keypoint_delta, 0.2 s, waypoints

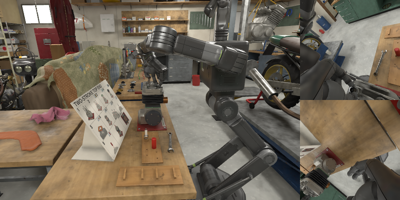R -13 235 1340, 24 0 -97, -2 100 -1, 66, tips 15 6 124, 24 87 125, 6 88 126, -10 40 66, -21 39 59. L 41 246 966, 0 100 0, -76 0 65, 3, tips 14 -33 125, 16 -58 126, 6 -45 63, -10 -43 56, -22 -42 51. Base. Camera 499, -1 33 94, 100 2 0

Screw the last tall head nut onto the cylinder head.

R500500500500496500500505500t499499500m500500500r500500499l500500500 L500500500496500502503500497t501502500i501498500m500501500r500500500l501501501 B500500500
